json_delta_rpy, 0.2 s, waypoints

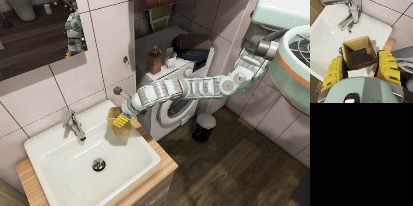R 648 306 164, 59 8 -80, 21 -98 5, 65. Camera 333 711 815, 25 -61 -75, -90 -44 5

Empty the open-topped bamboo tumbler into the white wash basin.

{"arm": {"position": {"x": -0.1, "y": 0.1, "z": 1.0}, "rotation": {"roll": 0.0, "pitch": -0.1, "yaw": 0.0}, "grip": 0.63}}
